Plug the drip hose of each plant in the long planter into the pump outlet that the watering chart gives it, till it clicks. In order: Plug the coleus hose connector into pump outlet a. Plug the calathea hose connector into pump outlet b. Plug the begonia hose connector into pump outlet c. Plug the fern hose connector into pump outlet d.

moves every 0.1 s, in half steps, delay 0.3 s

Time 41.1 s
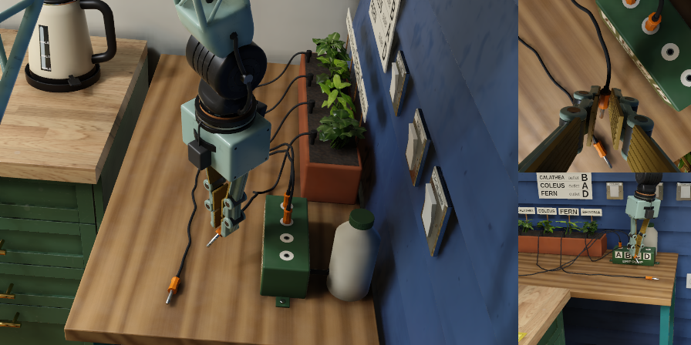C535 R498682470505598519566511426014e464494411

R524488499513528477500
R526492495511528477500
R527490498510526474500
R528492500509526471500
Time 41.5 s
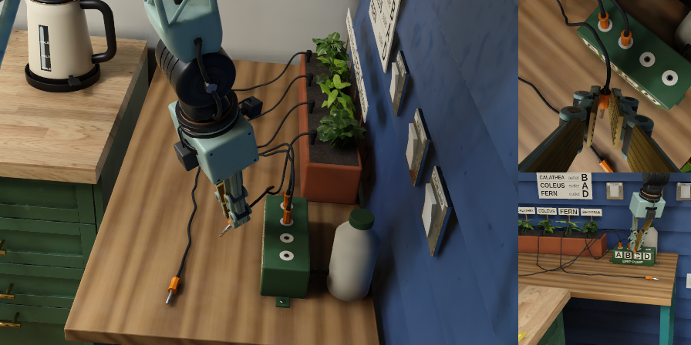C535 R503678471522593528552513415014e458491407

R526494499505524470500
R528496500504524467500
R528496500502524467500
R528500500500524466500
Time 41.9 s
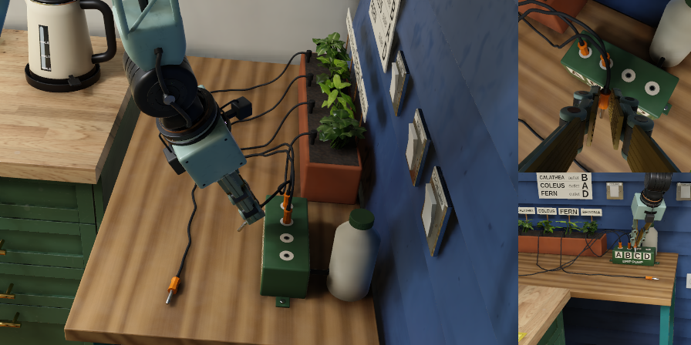C535 R509675470542586529537513408014e454491411

R527502502499522465500
R525504503497522463500
R519504501497522463500
R514504501495520464500
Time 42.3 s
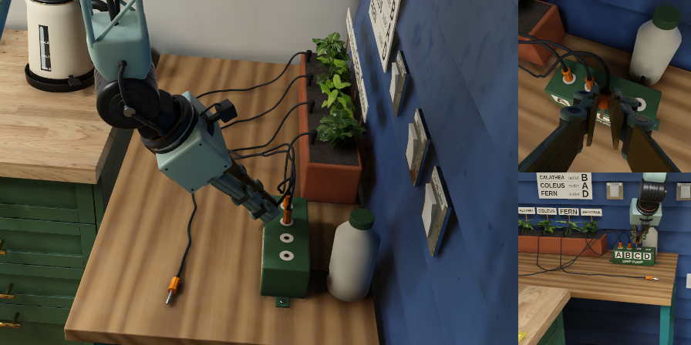C535 R515674469563574523524509403014e450497424

R509504504493516467500
R505504504496512473500
hold
R499504504498502493500
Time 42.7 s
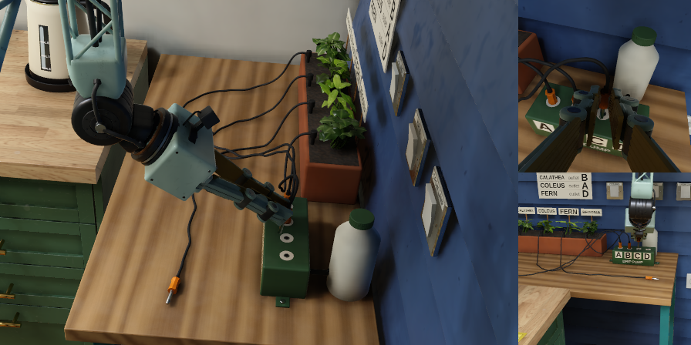C535 R520674469581557511511503401014e446509443

hold
R499502502500500500500
hold
hold
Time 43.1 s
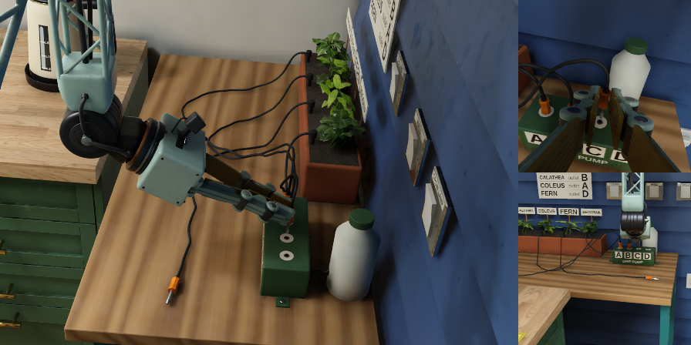C535 R520674469588547505506500400014e443517453

R502508501
R502514501
R501520503
R499520502
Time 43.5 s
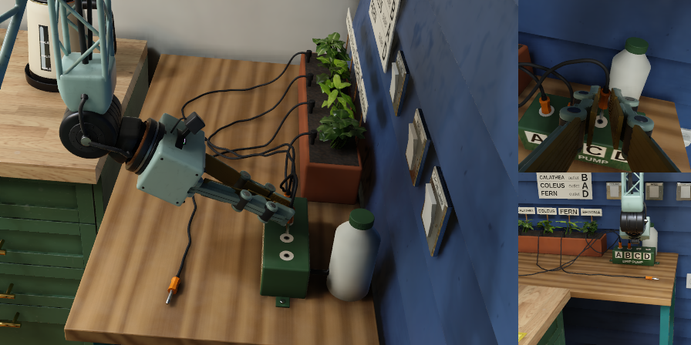C535 R520675469588547505506500400014e443517453

hold
R500504500
hold
hold
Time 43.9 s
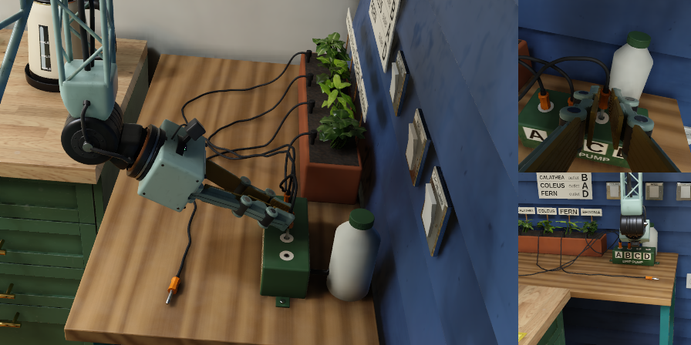C535 R520678469588547505506500400014e444521456

R500510500
R500522500
R500526500
R498524499
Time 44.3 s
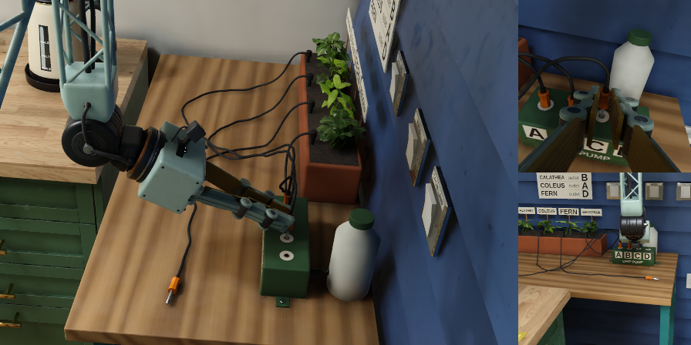C535 R520679469588547505506500400014e444521457

R500522500
R501526498
R502526501
R502518501
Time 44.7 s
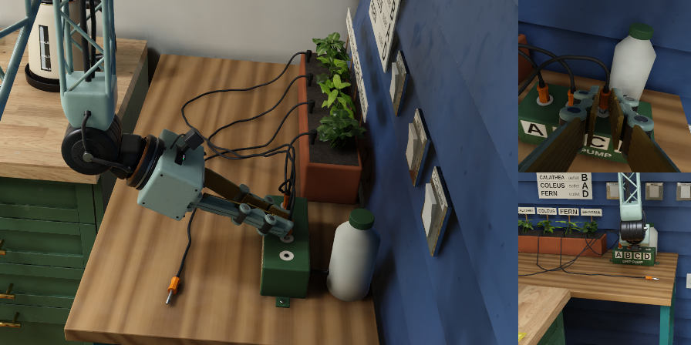C535 R520682469589546505506500400014e444525461

R502514501
hold
hold
R502506501
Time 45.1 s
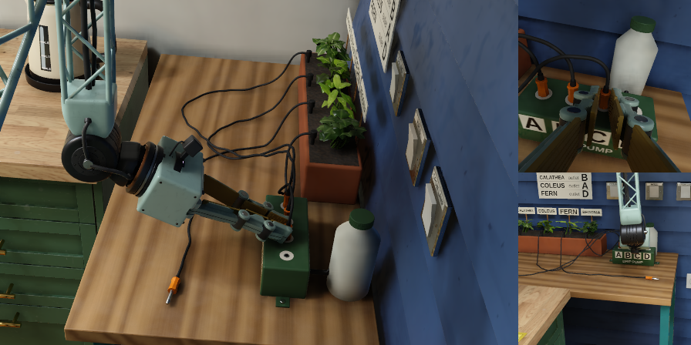C535 R520685469589545505506500400014e445528463

R502500501
R502498501
hold
hold
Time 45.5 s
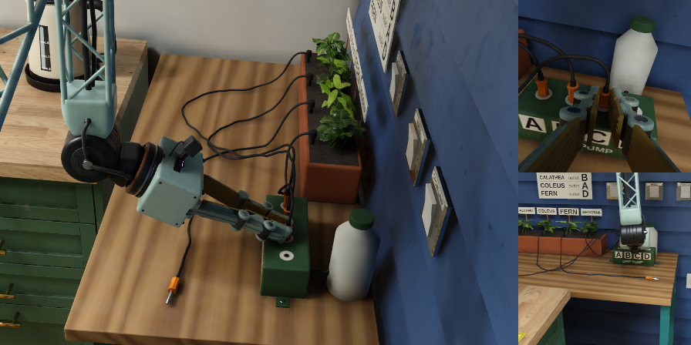C535 R520685469589545505506500400014e445528463

R500500500501500498518
hold
R500498500500500500500
hold
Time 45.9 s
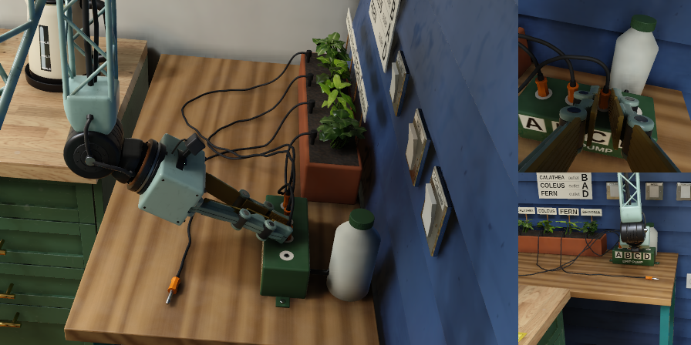C535 R520685469588547505506500400014e445527462

R500500500
hold
hold
hold
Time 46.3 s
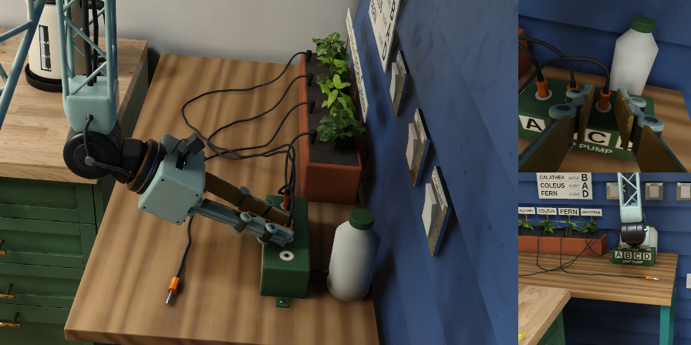C535 R520684469588547505506500400032e445527462

R496498499499498502500
R492496499500496504500
R487494499503494514500
R483494500505492526500
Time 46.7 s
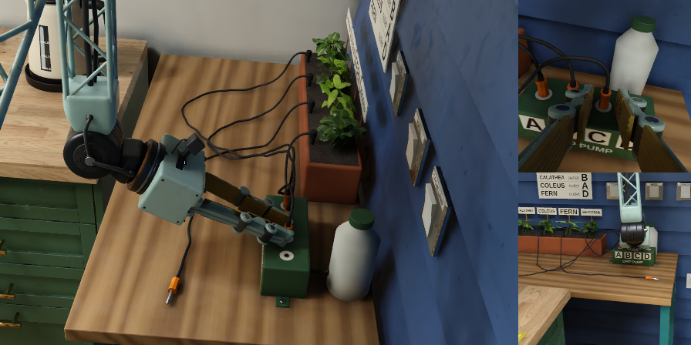C535 R520685469588547505506500400032e445527462

R479490498505488532500
R475490497505486536500
R473492498504484538500
R473490498504484540500
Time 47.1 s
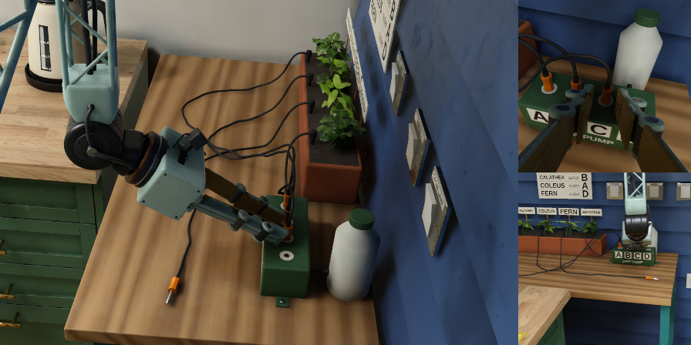C535 R517683469582556510510503401032e446520455

R471492497504482540500
R473492498502482539500
R471492497500480539500
R473492498498478538500
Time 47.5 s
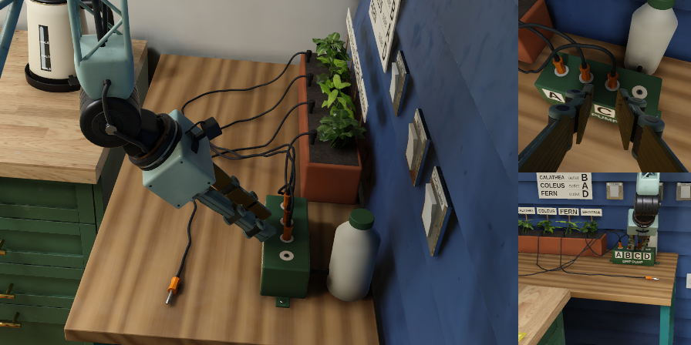C535 R512682469565574520519509402032e449505436

R472494495496478537500
R472496495494476536500
R471496497491474533500
R472496495490474532500
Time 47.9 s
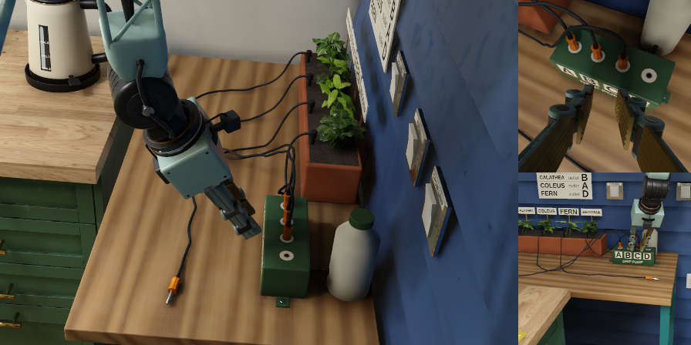C535 R506680468542587526529514405032e454495418

R472496500488474530500
R473494498487472527500
R472494500486472525500
R471498497482472523500
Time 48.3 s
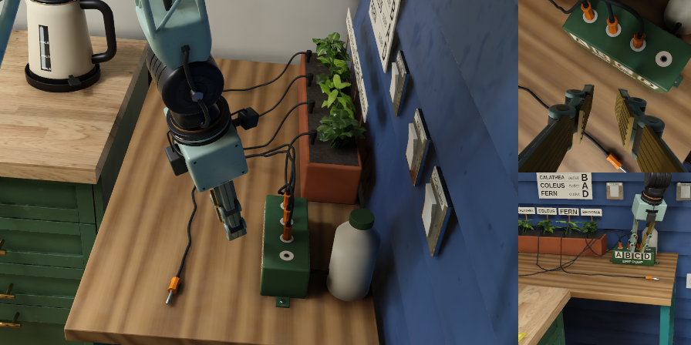C535 R499681467518595525542516411032e459491409

R472504495481470521500
R472506495481470521500
R472508495480472518500
R474508494478472517500
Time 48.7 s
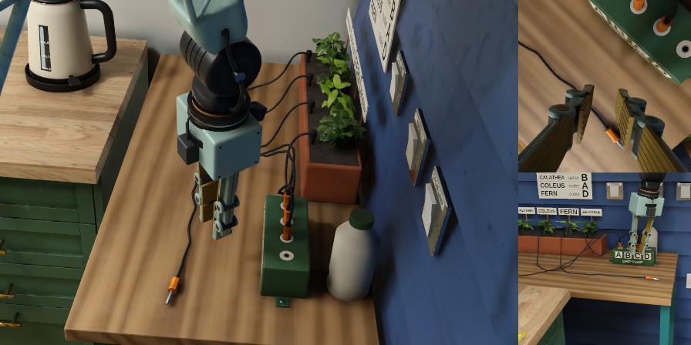C535 R494680467498599516557514419032e462492408

R474508494479472515500
R474512494477472515500
R474514494476470512500
R476516495476470512500
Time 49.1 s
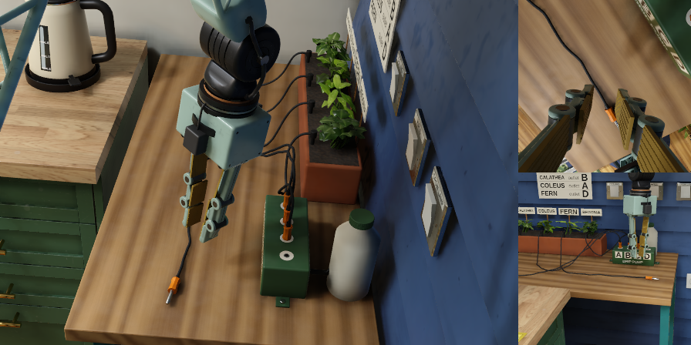C535 R488681466486599502569511429032e465496414

R479518494474472511500
R481520495472474511500
R483524493473474509500
R488524493473474509500
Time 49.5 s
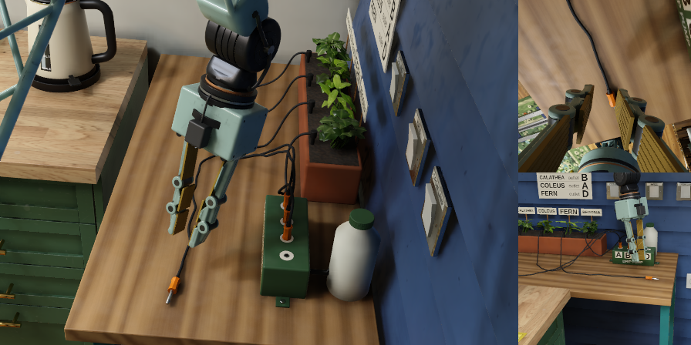C535 R483684464478596480583508445032e467503425

R491526495472474506500
R496526499470474505500
R499522497468474505500
R503520499469476503500
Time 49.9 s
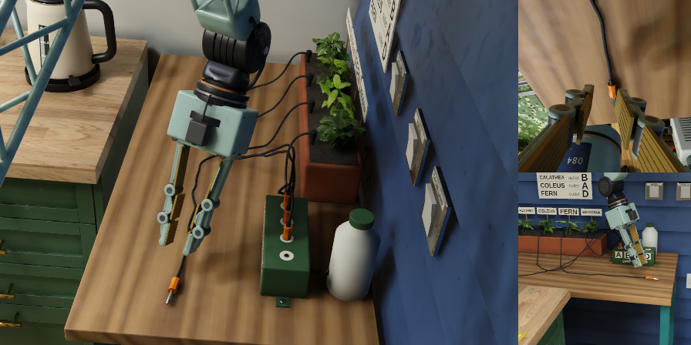C535 R480688463478588459592504461032e468513439

R503514499474480501500
R503510499480484501500
R501506498489490500500
hold
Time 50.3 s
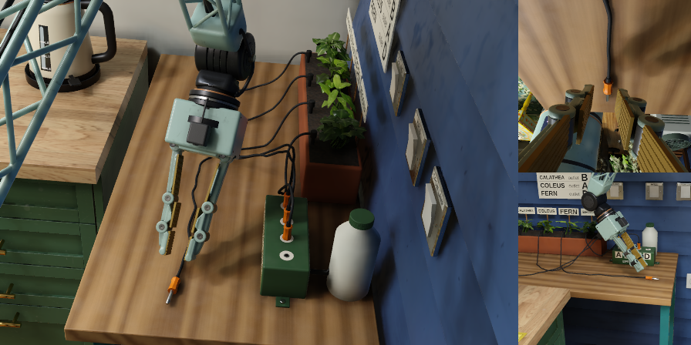C535 R480692462484577438597501477032e467527454

R499500497498500499500
hold
hold
R496506483
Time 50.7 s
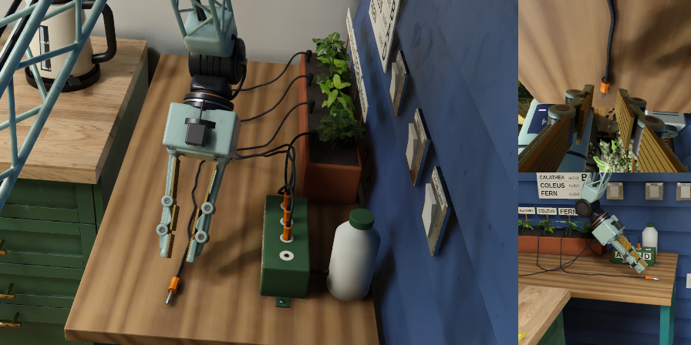C535 R480693462488572432599500483032e465533461

R493516467500498500500
R493530467
R496536481502498501500
R498534493
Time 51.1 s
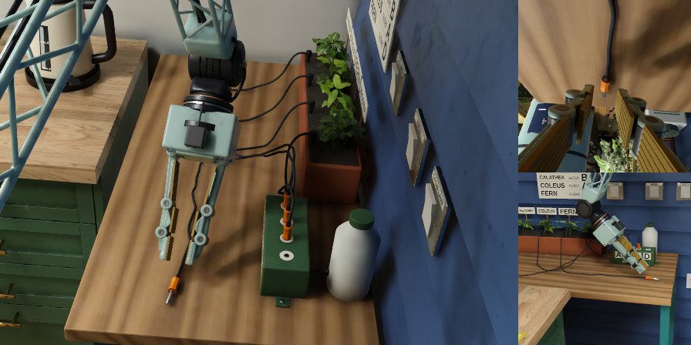C535 R480694460488572431598500482032e466533461

R501522498
R500510500
hold
R500500500501500498468
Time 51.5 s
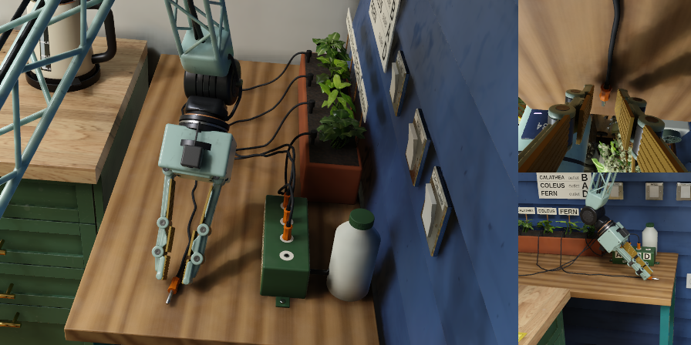C535 R479701456488572431599501484032e467536462

hold
hold
hold
hold
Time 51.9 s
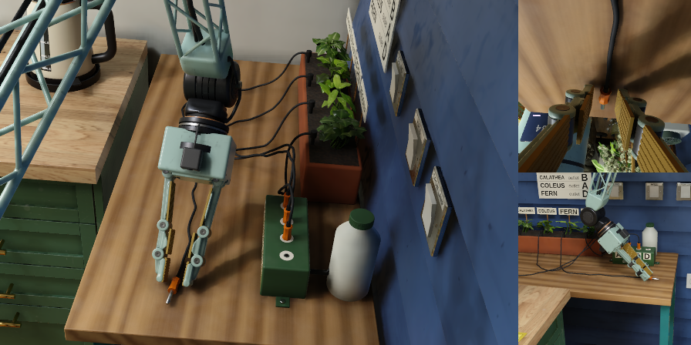C535 R479702456489572432599500484031e467537463

hold
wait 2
R500494500504502501500
R500488500508508501500
R500480500520516499500
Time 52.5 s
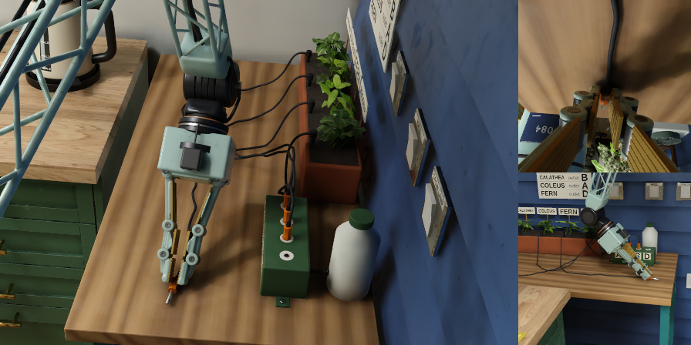C535 R479702456489572432599500484014e467537463

R502476501526524499500
R506470500530528499500
R509468504531528497500
R510464502529530496500
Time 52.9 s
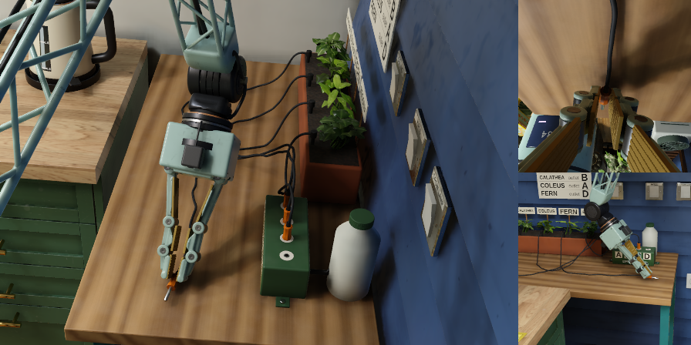C535 R479699457485578439597501477014e468532458

R513464501530530495500
R516466502528528494500
R518466503528528494500
R520470504526530493500
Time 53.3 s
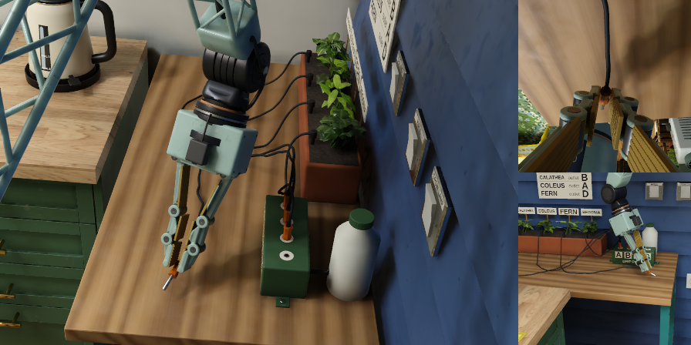C535 R480693457477589460591505458014e471517442

R523470502525530490500
R525472501524530488500
R527474502522528487500
R529476503523528485500
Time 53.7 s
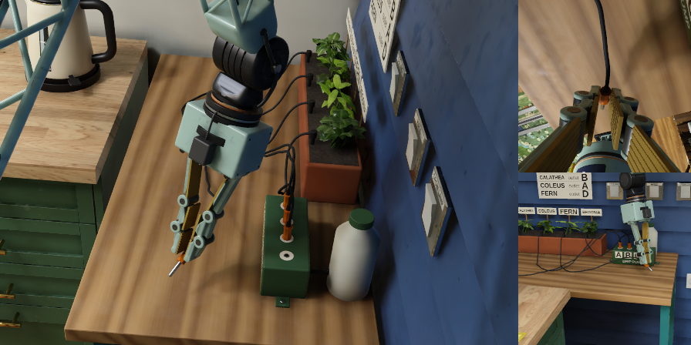C535 R484686457476596484580510441014e471504424

R529478503521530485500
R530478501519530484500
R532480502520528482500
R533484502518528481500
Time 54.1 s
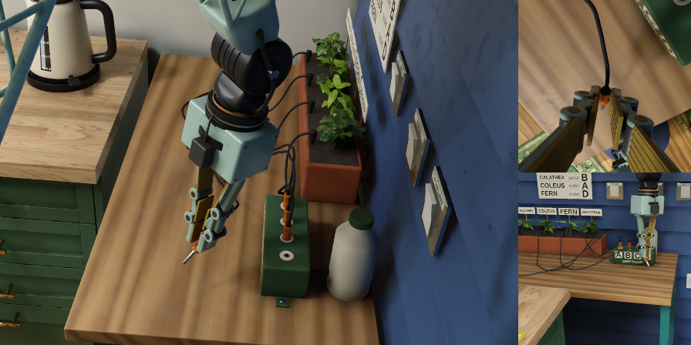C535 R490681458484599504567514427014e468495411

R533484502517528479500
R533486502513528477500
R533488502511526477500
R535490503509526476500
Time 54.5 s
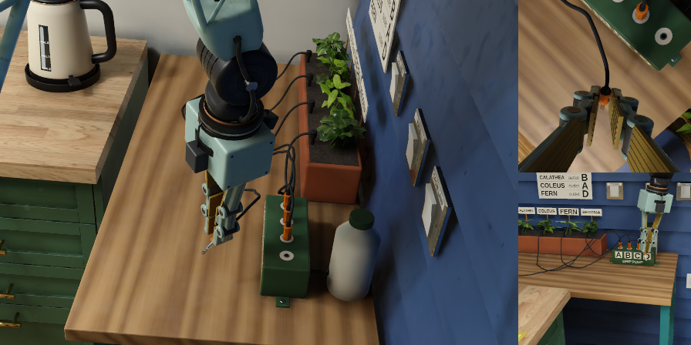C535 R497677458498598519552517417014e464490401

R536494501508526475500
R537494499506526472500
R538496502505524470500
R536504497501524470500
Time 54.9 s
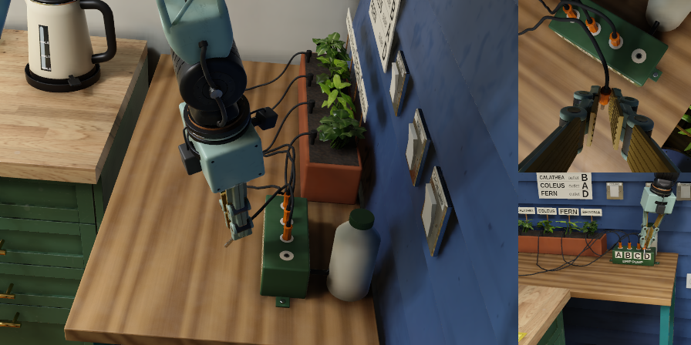C535 R504675459515596525540517410014e459487398

R536500501500524468500
R532502500495522468500
R530504501493522467500
R525504501492520465500
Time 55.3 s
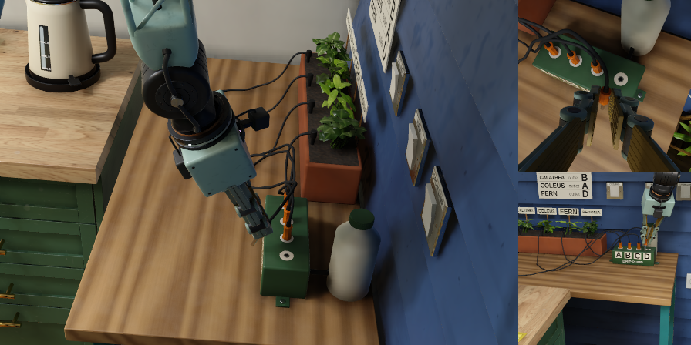C535 R513673458540589524525515404014e456488402

R518504503490520466500
R512504502491516469500
R507504503490512475500
R503502503493506484500
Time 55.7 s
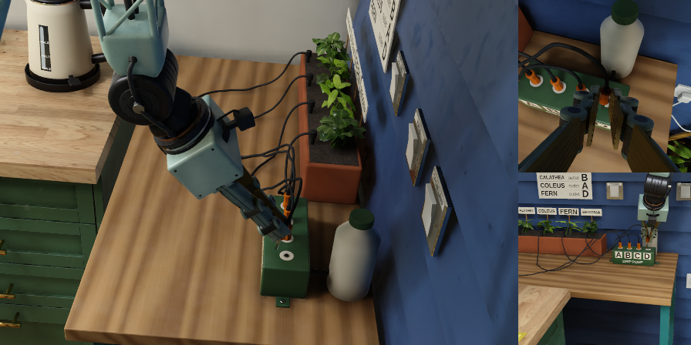C535 R519673458561578513513507401014e453493415

hold
hold
hold
hold
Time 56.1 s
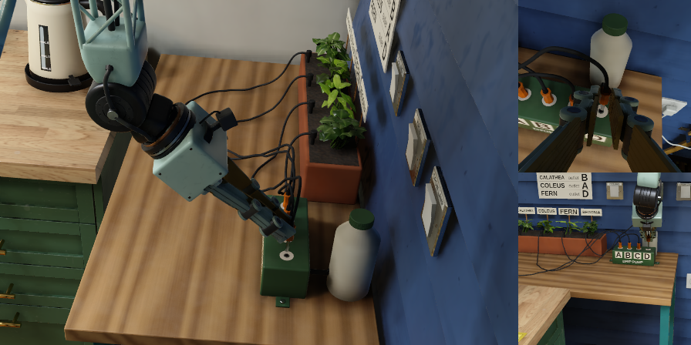C535 R520674458572570504506500400014e450500428

hold
hold
R501502503
hold
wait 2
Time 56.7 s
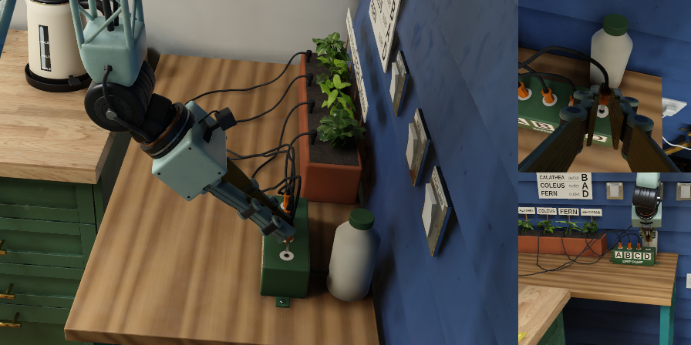C535 R520674458572570504506500400014e450500429

R498506499
R498512499
R500518500
R500520500
R500514500
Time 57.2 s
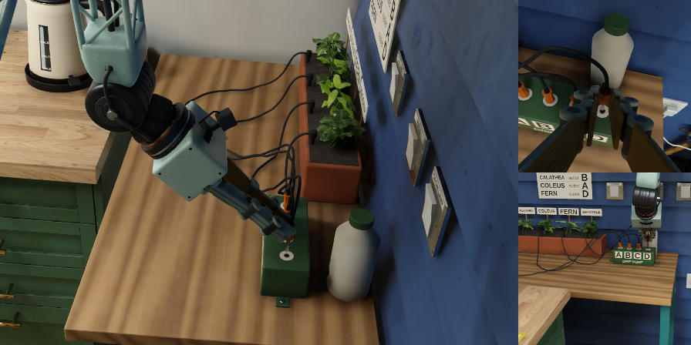C535 R520674458572570504506500400014e450500430

hold
hold
R500500500502500501500
R500500500
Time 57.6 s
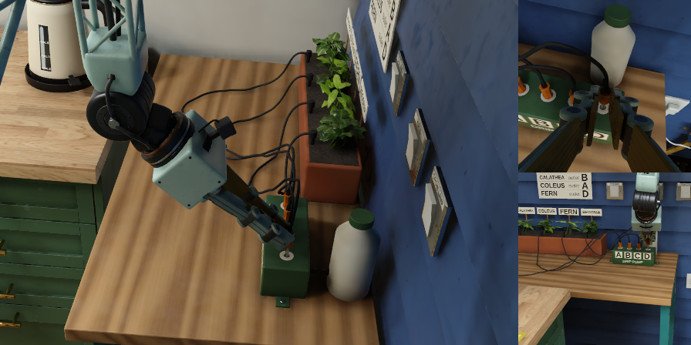C535 R520678458572570504506500400014e451503433

hold
hold
R500510500
R500520500
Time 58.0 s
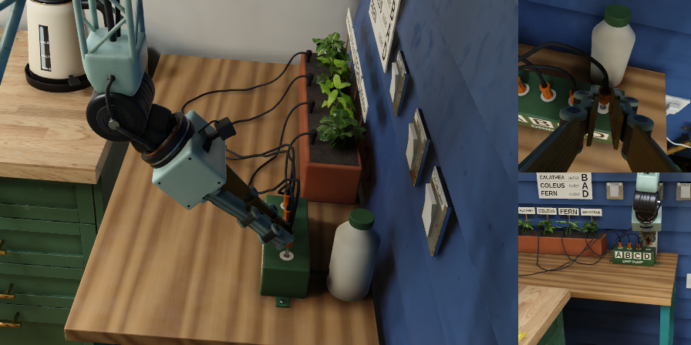C535 R520678458572570505506500400014e451503433

R500524500
R500524500
R500522500
R500524500
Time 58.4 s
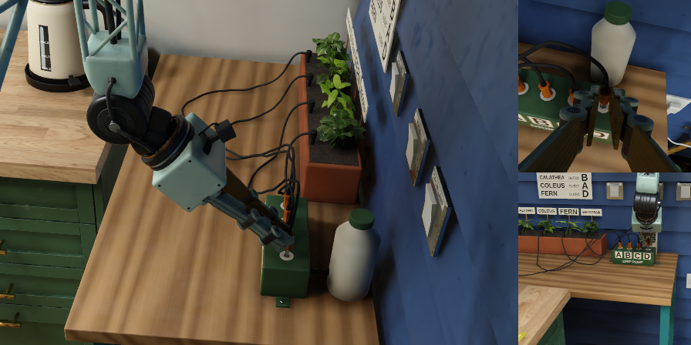C535 R520679458572569505506500400014e452504435

R500528500
R502524501
hold
hold
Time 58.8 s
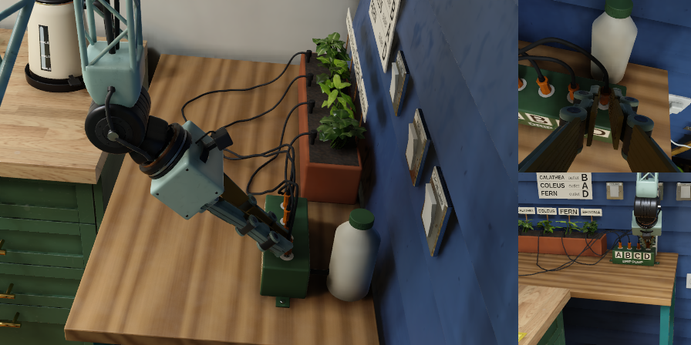C535 R520682458573569505506501400014e453508439

R500506500
R500500500
R500498500
hold
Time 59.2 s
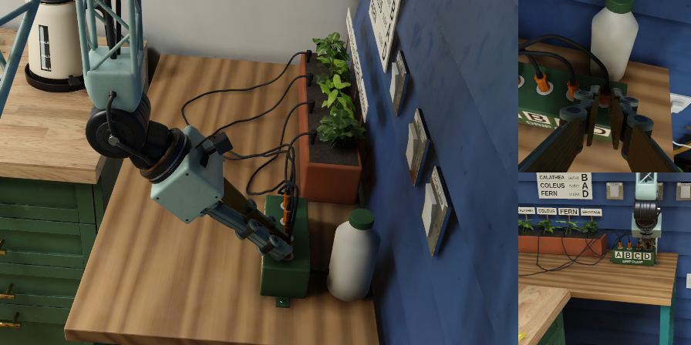C535 R520684458573568505506500400014e453509441

hold
R499498502501500498518
hold
R499498502500500500500
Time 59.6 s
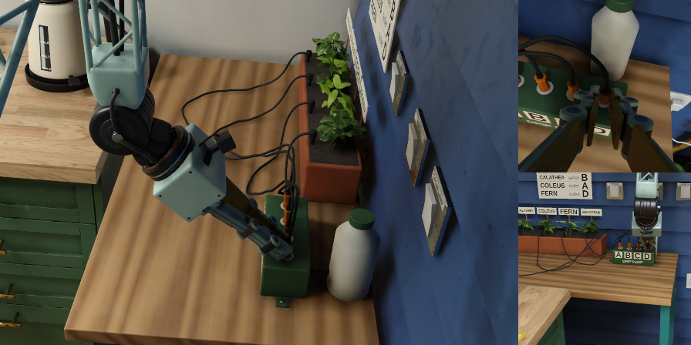C535 R520684458571570505506500400014e454508439

hold
hold
hold
R492492499
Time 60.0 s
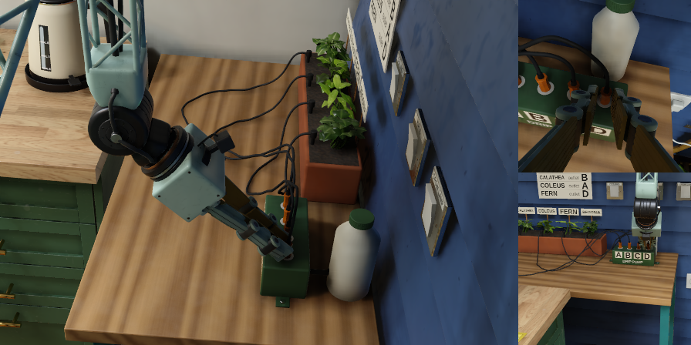C535 R520684458572569505506500400027e453508439

R477478498
R458462497500500500513
R446448494
R438438495498500499538
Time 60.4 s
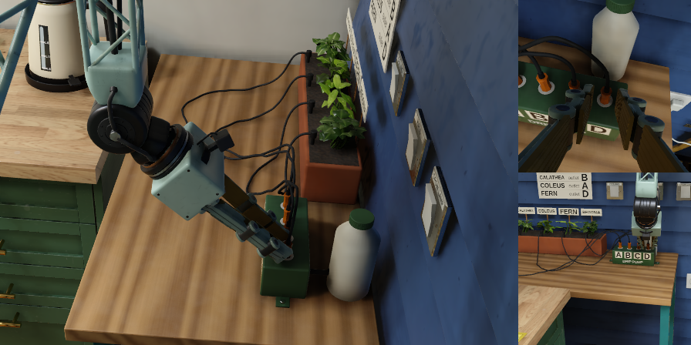C535 R519683458572570505506500400032e453507438

R431432495
R435438496500502500540
R446448496500502500533
R465464497
